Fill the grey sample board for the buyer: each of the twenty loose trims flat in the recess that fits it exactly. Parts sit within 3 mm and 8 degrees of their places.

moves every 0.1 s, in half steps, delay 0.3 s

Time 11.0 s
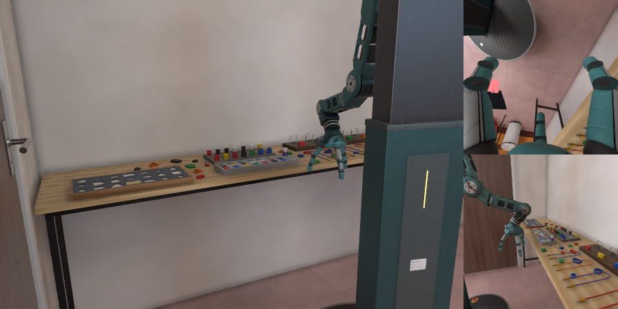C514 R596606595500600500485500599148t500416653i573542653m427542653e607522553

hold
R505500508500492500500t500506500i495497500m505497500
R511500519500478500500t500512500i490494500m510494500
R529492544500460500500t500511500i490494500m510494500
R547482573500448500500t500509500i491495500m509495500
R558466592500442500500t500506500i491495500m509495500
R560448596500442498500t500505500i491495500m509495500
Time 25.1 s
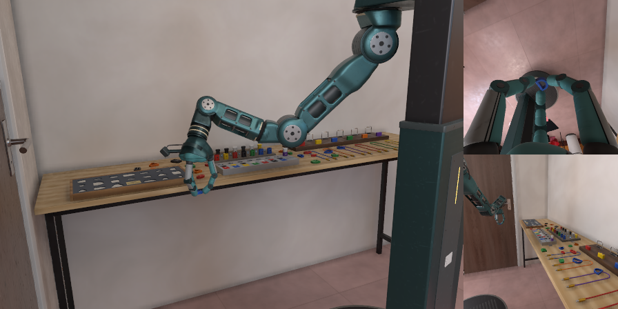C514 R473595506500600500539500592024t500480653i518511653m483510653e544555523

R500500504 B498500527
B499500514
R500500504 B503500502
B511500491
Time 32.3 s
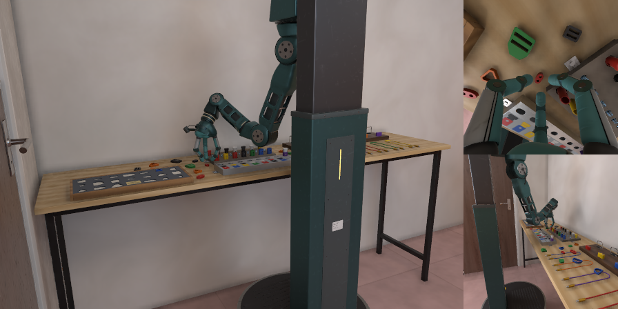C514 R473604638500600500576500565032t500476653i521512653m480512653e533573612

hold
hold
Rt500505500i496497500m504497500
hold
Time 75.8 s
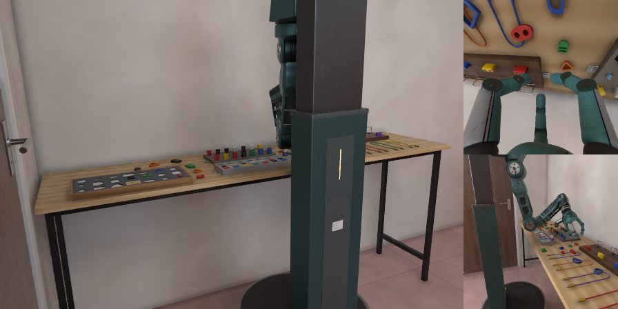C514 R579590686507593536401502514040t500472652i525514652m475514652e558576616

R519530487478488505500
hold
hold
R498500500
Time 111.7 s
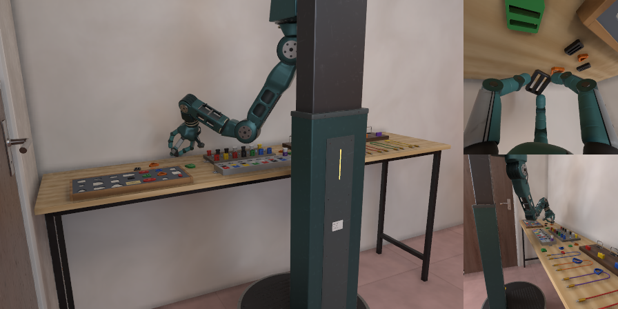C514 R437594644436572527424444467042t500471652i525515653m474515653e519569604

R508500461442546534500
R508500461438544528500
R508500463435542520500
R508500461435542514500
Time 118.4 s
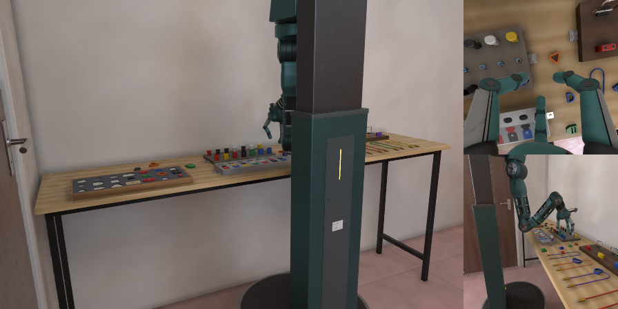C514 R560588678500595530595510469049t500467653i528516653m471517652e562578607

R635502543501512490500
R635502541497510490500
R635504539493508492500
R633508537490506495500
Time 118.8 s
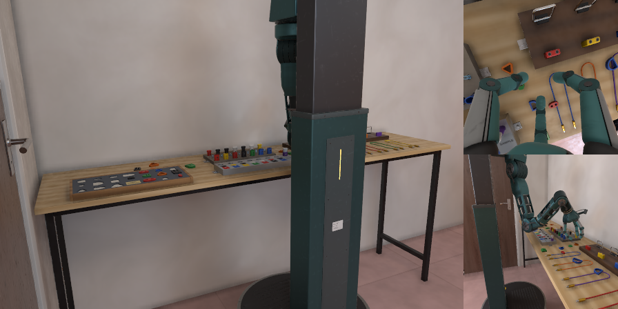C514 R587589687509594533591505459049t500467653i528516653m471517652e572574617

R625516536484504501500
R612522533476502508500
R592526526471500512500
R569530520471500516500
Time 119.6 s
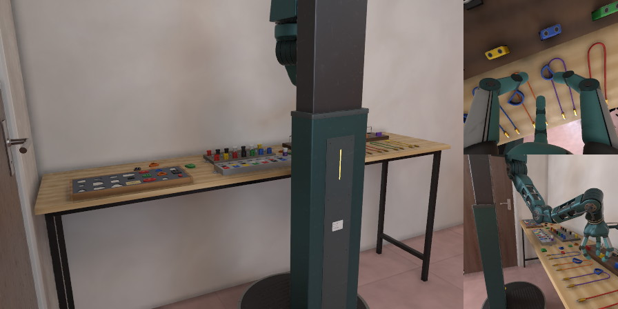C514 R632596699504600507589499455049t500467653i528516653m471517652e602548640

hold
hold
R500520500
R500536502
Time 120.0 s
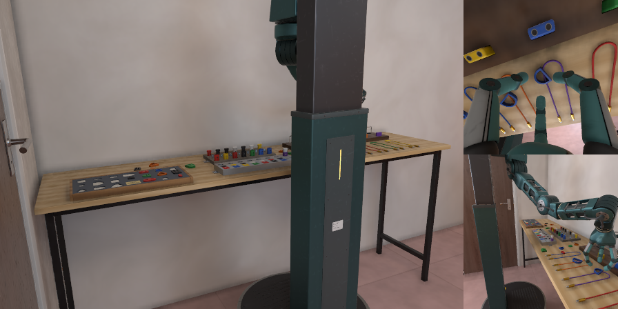C514 R635600699500600500590500456049t500467653i528516653m471517652e605543644

R500538500
R500526502
R500514500
hold
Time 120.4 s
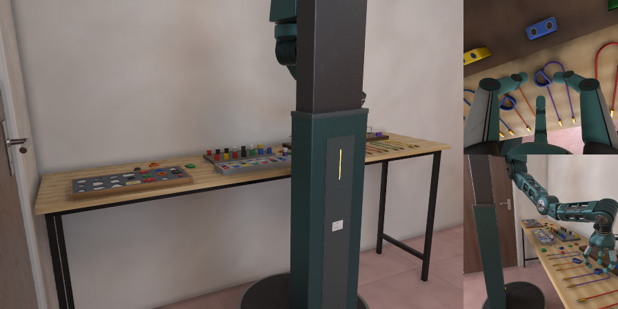C514 R635605700500600500590500456049t500467653i528516653m471517652e605542644

hold
Rt500505500i496497500m504498500
hold
Rt500505500
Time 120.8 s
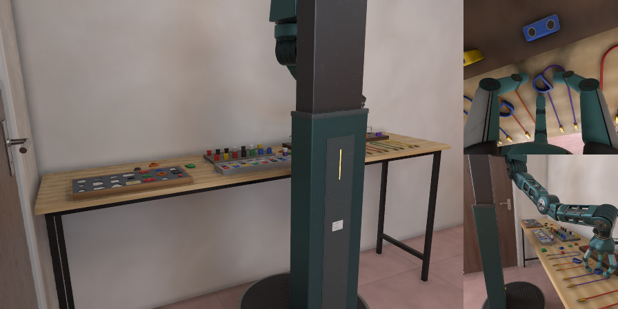C514 R635607700500600500590500456049t500467653i528516652m471516652e605542644

Rt500505500i495497500m504498500
Rt500505500m504498500
Rt500505500i496497500m504498500
Rt500505500i495497500m504498500
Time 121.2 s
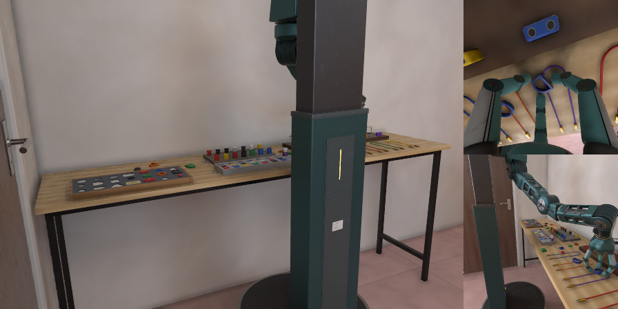C514 R635607700500600501590500456039t500473653i524514653m475514652e605542644

R500504498498500500500t500506500m504498500
Rt500506500i495497500m504498500
R500504498t500502499i498499499m501499499
R500502498m502499499
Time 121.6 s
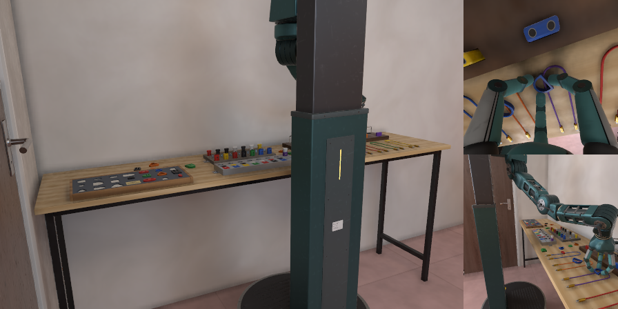C514 R635607700500600500590500456029t500478653i519511653m479512652e606542644

R500498498
R500486498502500500500i498499499
R498470500504498498500
R494458500511496491500
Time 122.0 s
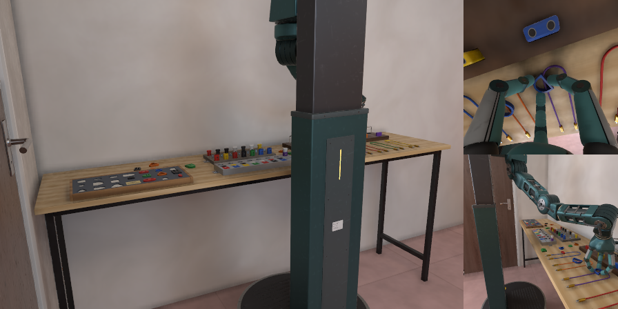C514 R635607700500600500590500456028t500478653i519511653m479512652e606542644

R488452499521492483500
R480452495531484476500
R472454494538476467500
R464462494542468461500
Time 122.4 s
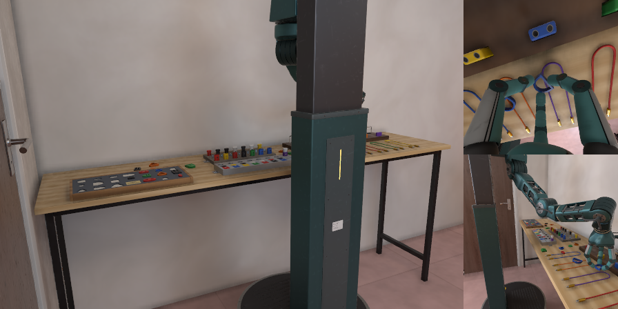C514 R634599700506599508591498458028t500478653i519511653m479512652e601549640

R458468495543462455500
R450474497539456451500
R442480496531452450500
R438486496523448446500
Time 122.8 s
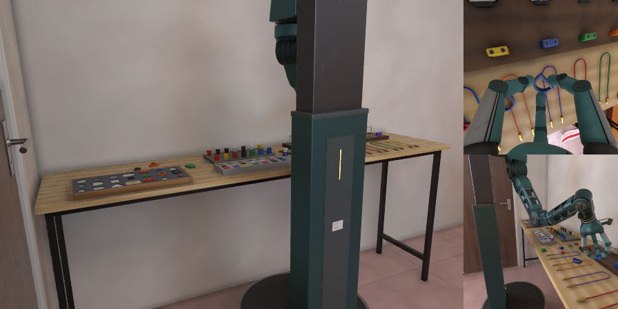C514 R628591700526588539595482476028t500478653i519511653m479512652e589564628

R434490496516446445500
R430494499508446445500
R428498497502446446500
R426502497498446444500
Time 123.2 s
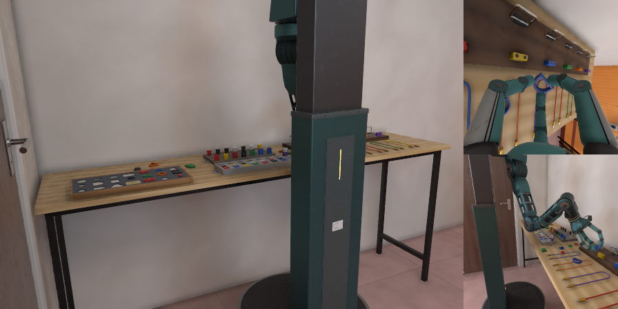C514 R615587700536566566586449504028t500478653i519511653m479512652e576573617

R424502497494448444500
R422502495492448444500
R423500493490448445500
R423500493488448443500
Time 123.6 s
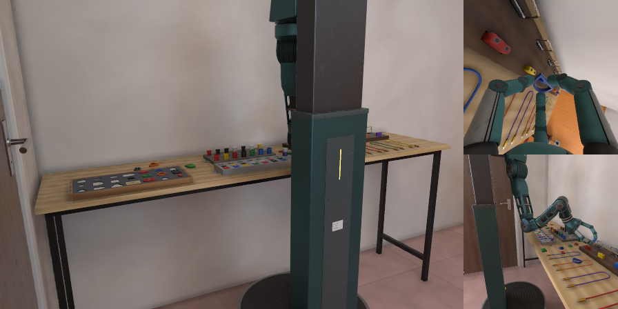C514 R600586699532553579553421531028t500478653i519511653m479512652e565577610

R423500493486448443500
R423500491484448445500
R423500489484448445500
R425500489483446447500
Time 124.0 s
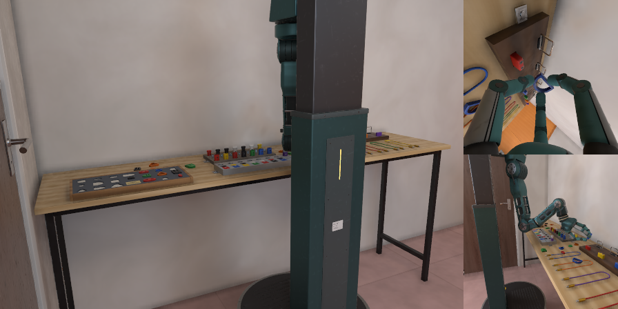C514 R584586698522548585502413549028t500478653i519511653m479512652e559578604

R425500487481446447500
R427498487481446449500
R427498487479444449500
R431498486477444451500
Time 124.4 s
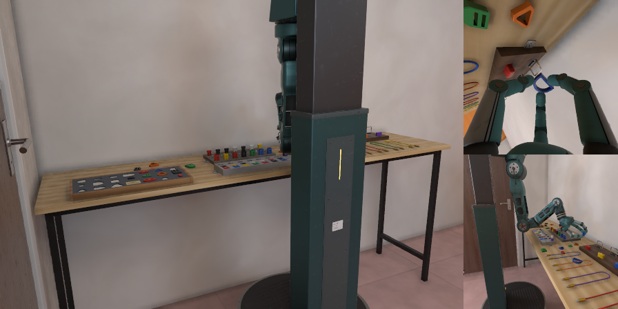C514 R567586696508553584451428550028t500478653i519511653m479512652e556579601

R431498486477442453500
R433500484475440456500
R433498484475440458500
R435498484473440460500
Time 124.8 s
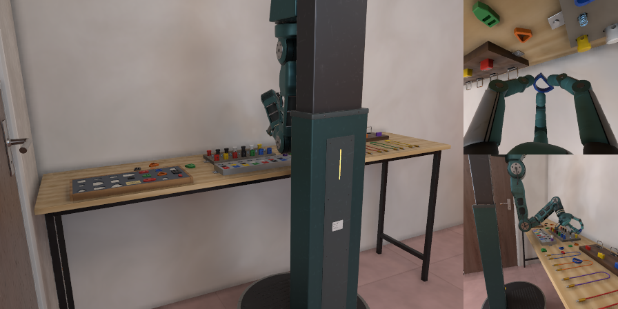C514 R552586692497565576414459531028t500478653i519511653m479512652e554579602

R437498484473438462500
R437498486472436464500
R437498484472436466500
R439500484474434468500
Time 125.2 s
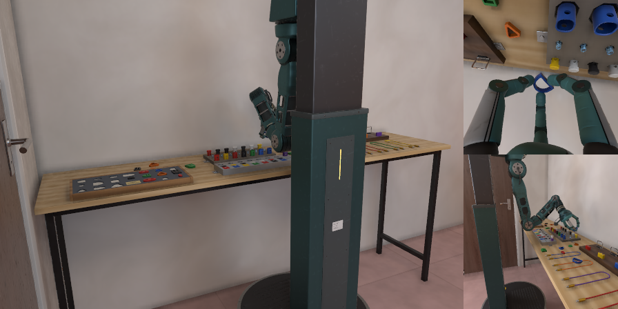C514 R539586688489580559401490495028t500478653i519511653m479512652e550578606

R439500482474432470500
R437500482474432472500
R437500482474432474500
R439500482474432476500
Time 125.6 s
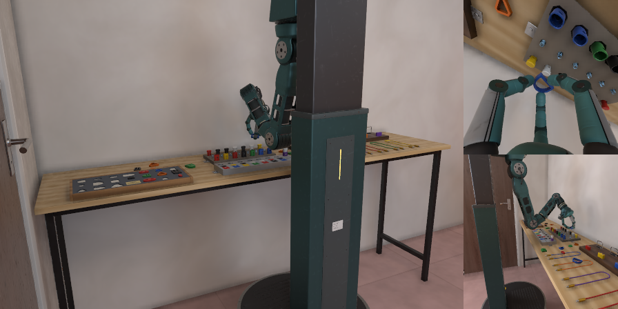C514 R525586685487593536414508450028t500478653i519511653m479512652e545576612

R441500482474432478500
R445502484475438482500
R455504487477448485500
R469504490483464489500
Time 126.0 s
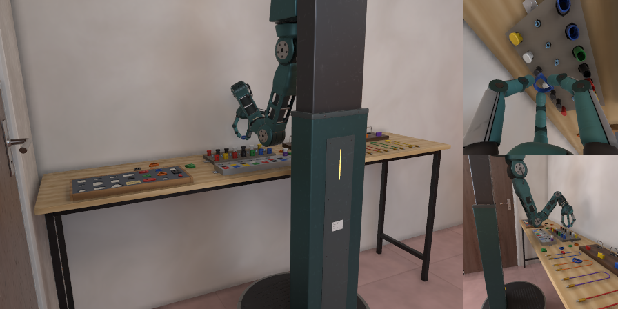C514 R513586680494599513449508414028t500478653i519511653m479512652e538573617

R486502495
hold
hold
hold
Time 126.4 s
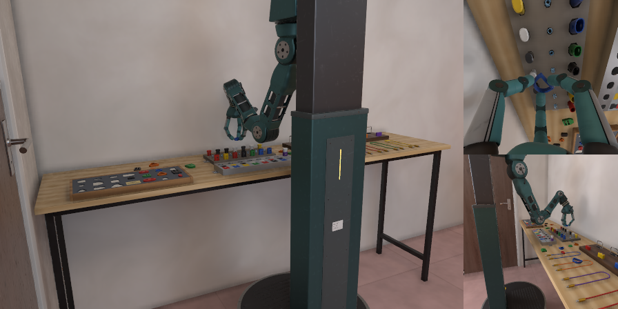C514 R506587678501600500474500403028t500478653i519511653m479512652e534571621

B499500504
B497500512
B495500522
B493500532
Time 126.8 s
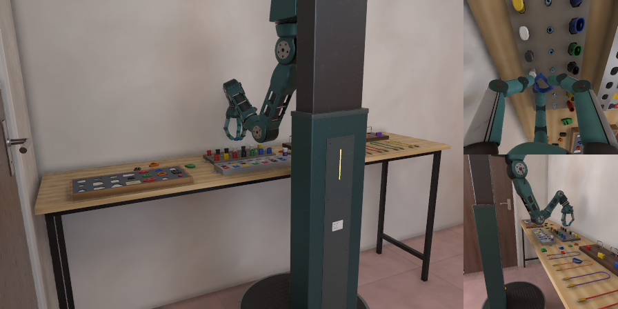C514 R506587678500600500474500403028t500478653i519511653m479512652e534571621

R498498498500498500500 B490500541
B488499549
B487499556
R500500498 B485499563
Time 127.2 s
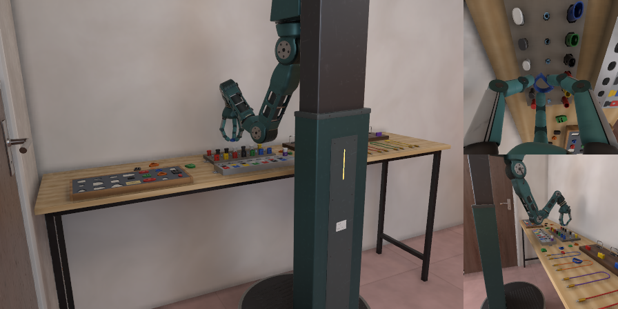C514 R499587670500600500483500402028t500478653i519511653m479512652e531571616

B483499569
B482499575
B482499579
B481498583
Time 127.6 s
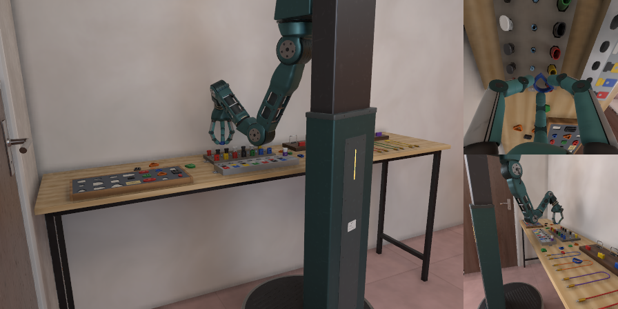C514 R486587651500600500501500400028t500478653i519511653m479512652e528571603

R500500500 B480498584
B479498585
B479498585
B480498585
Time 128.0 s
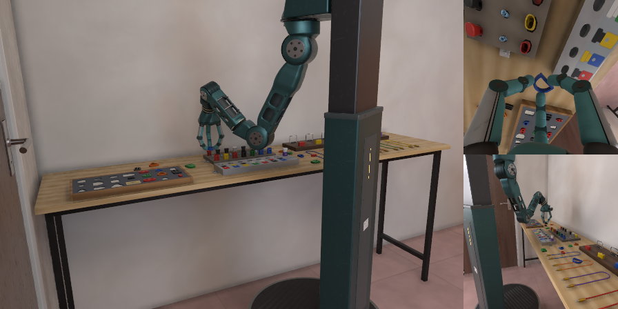C514 R474587623500600500524500403028t500478653i519511653m479512652e526571587

B481498583
B481498578
B482498574
B483499570
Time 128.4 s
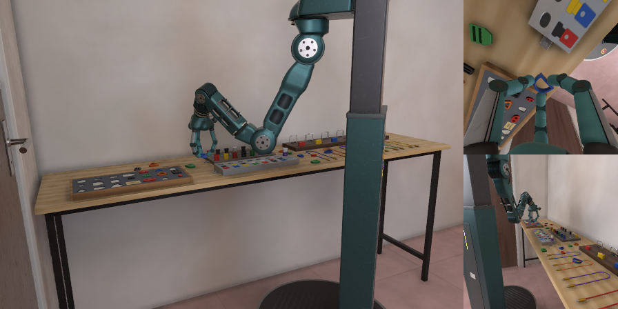C514 R470587592500600500547500412028t500478653i519511653m479512652e529571570

B485499564
B486499558
B488499550
R500500502 B490499541
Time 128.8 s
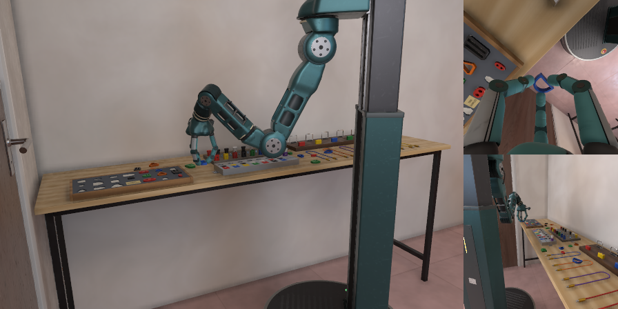C514 R473587567500600500564500423028t500478653i519511653m479512652e535571557

B493499532
B495499524
B497499515
R498500502 B500499505
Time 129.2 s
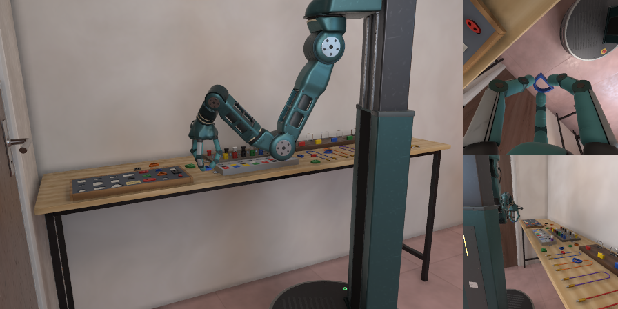C514 R477587552500600500573500432028t500478653i519511653m479512652e540571549

B508499496
B520499487
B533499481
B544499476
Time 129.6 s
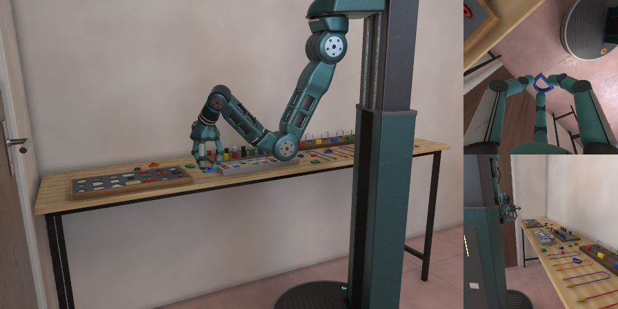C514 R477587550500600500574500433028t500478653i519511653m479512652e539571548

R492506503 B554498471
R498502502500502500500 B561498464
B566498461
B567498458
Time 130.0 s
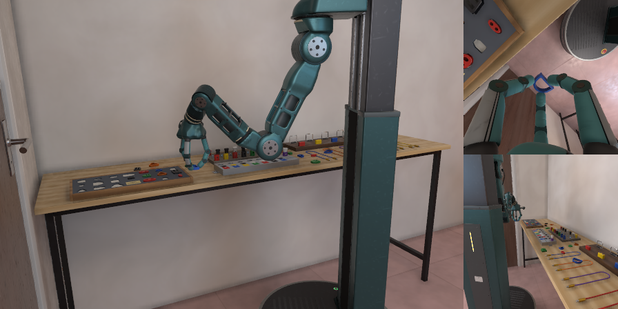C514 R459587560500600500569500428028t500478653i519511653m479512652e522571554

B567497457
B564498458
R500500502 B558498464
B549499469
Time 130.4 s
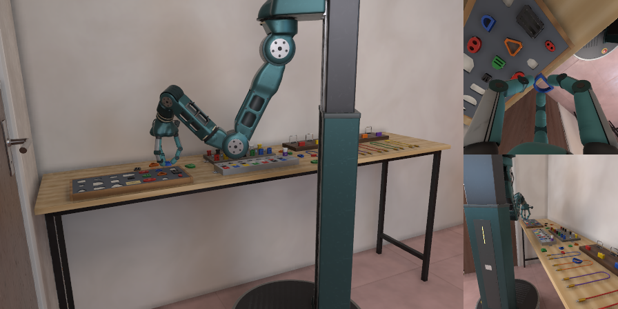C514 R433587578500600500559500419028t500478653i519511653m479512652e495571565

B539499474
B528499482
R504496496 B516500490
hold
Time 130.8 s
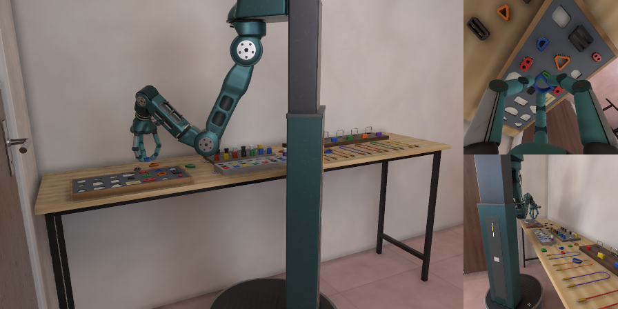C514 R414587595500600500551500414028t500478653i519511653m479512652e475571575

hold
hold
R502500500
hold
